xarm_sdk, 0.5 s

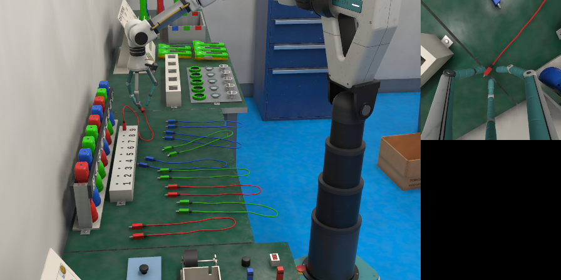R 402 -732 36, 0 0 -100, 100 -4 0, 30, tips 0 -22 200, 18 11 200, -18 11 200. Base. Camera 1041 1111 863, -41 -79 -45, -89 46 0
arm.set_servo_cartesian([402.2, -732.1, 36.1, -179.9, -0.1, 87.5])
arm.set_gripper_position(145)
arm.move_thumb(0.0, -21.7, 199.8)
arm.move_index(18.2, 10.5, 199.6)
arm.move_middle(-18.1, 11.0, 199.6)
base.move(0.0, 0.0, 0.0)

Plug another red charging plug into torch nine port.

arm.set_servo_cartesian([403.4, -731.6, 11.5, -180.0, -0.1, 88.7])
arm.set_gripper_position(110)
arm.move_thumb(0.0, -16.7, 199.8)
arm.move_index(14.7, 8.5, 199.6)
arm.move_middle(-15.1, 8.5, 199.6)
base.move(0.1, 0.1, 0.0)
